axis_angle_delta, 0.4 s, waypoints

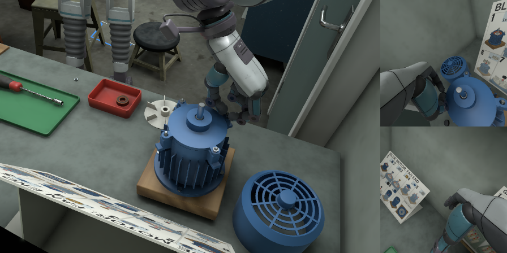R 682 -70 364, 0 0 -100, 100 0 0, 119, tips 21 -14 152, 30 130 154, 6 130 155. L 653 441 178, -3 -4 -100, -44 -90 5, 0, tips 24 -46 133, 27 -71 136, 9 -54 81. Base. Camera 1102 328 621, -68 6 -73, -3 99 12

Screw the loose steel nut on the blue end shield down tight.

right position: 0.0 0.0 0.0; rotation: -0.77 -0.64 -0.06 0.1; middle: 0.0 0.0 0.0
left position: 0.1 0.2 -0.1; rotation: 0.04 -0.07 -1.00 50.0; thumb: 0.1 -0.8 -0.4; index: 0.2 0.9 -0.5; middle: 0.0 -0.2 -0.3
base: 0.0 0.0 0.0
